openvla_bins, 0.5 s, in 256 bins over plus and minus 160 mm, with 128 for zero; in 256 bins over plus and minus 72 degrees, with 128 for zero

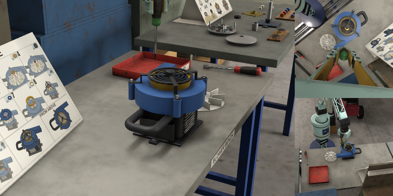R 27 -272 1276, -1 92 39, -94 12 -32, 30. Base. Camera 603, 0 -92 -40

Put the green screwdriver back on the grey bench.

170 116 201 128 196 157 0 128 128 128
